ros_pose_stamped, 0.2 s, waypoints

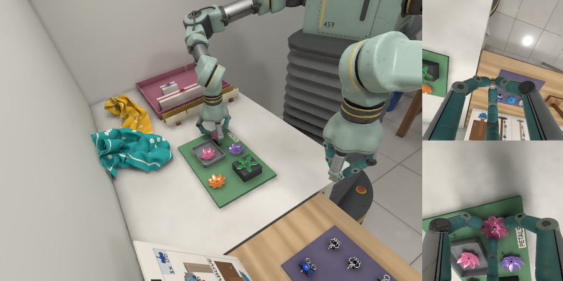R 510 -193 17, 3 -5 -100, -53 84 -6, 40, tips 0 -27 133, 24 14 133, -24 14 133. L 518 229 151, 0 0 -100, -57 82 0, 12, tips 0 14 146, 12 -7 146, -12 -7 147. Base. Camera 902 329 562, -43 -62 -65, -74 66 -14
right_pose: {position: {x: 0.5101, y: -0.1933, z: 0.0166}, orientation: {x: -0.278, y: 0.960, z: -0.028, w: 0.006}}
right_gripper: {position: 0.0400}
right_thumb: {thumb_x: 0.0000, thumb_y: -0.0274, thumb_z: 0.1331}
right_index: {index_x: 0.0243, index_y: 0.0143, index_z: 0.1333}
right_middle: {middle_x: -0.0244, middle_y: 0.0144, middle_z: 0.1332}
left_pose: {position: {x: 0.5182, y: 0.2290, z: 0.1508}, orientation: {x: 0.299, y: -0.954, z: -0.001, w: 0.002}}
left_gripper: {position: 0.0117}
left_thumb: {thumb_x: 0.0000, thumb_y: 0.0137, thumb_z: 0.1462}
left_index: {index_x: 0.0117, index_y: -0.0070, index_z: 0.1460}
left_middle: {middle_x: -0.0125, middle_y: -0.0068, middle_z: 0.1468}
base: {forward: 0.0000, left: 0.0000, turn_left: 0.000}

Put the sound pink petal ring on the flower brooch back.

right_pose: {position: {x: 0.5101, y: -0.1932, z: 0.0166}, orientation: {x: -0.278, y: 0.960, z: -0.028, w: 0.006}}
right_gripper: {position: 0.0250}
right_thumb: {thumb_x: 0.0000, thumb_y: -0.0255, thumb_z: 0.1321}
right_index: {index_x: 0.0223, index_y: 0.0131, index_z: 0.1322}
right_middle: {middle_x: -0.0214, middle_y: 0.0134, middle_z: 0.1312}
left_pose: {position: {x: 0.5181, y: 0.2289, z: 0.1510}, orientation: {x: 0.299, y: -0.954, z: 0.000, w: 0.002}}
left_gripper: {position: 0.0000}
left_thumb: {thumb_x: -0.0010, thumb_y: 0.0083, thumb_z: 0.1438}
left_index: {index_x: 0.0060, index_y: -0.0037, index_z: 0.1431}
left_middle: {middle_x: -0.0048, middle_y: -0.0018, middle_z: 0.1428}
base: {forward: 0.0001, left: 0.0002, turn_left: 0.000}
